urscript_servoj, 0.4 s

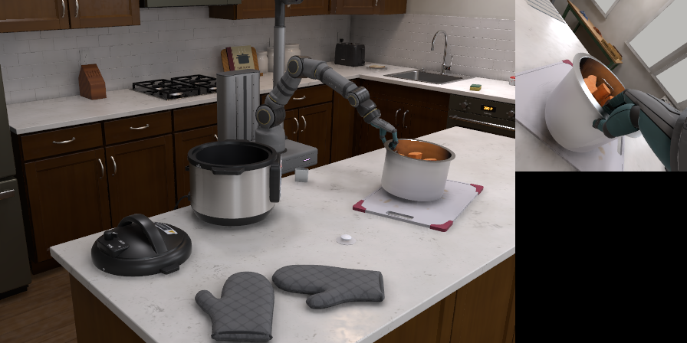R joints -15 27 -14 84 26 29 -27, 627 72 161, 10 2 -99, 97 22 10, 0, tips 13 39 102, 17 47 105, 5 51 104. Torso joints 587. Base. Camera 1816 -1593 753, -71 62 -33, 65 76 0
servoj([-0.2555, 0.4666, -0.2484, 1.4701, 0.4534, 0.5093, -0.4688])
rq_move(255)
set_thumb([0.013, 0.039, 0.102])
set_index([0.017, 0.047, 0.105])
set_middle([0.005, 0.051, 0.104])
set_torso([0.587])
set_base([0.000, 0.000, 0.0000])

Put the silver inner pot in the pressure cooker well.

servoj([-0.2582, 0.3695, -0.2461, 1.5947, 0.4497, 0.4777, -0.4903])
set_thumb([0.020, 0.068, 0.083])
set_index([0.016, 0.024, 0.091])
set_middle([0.004, 0.038, 0.098])
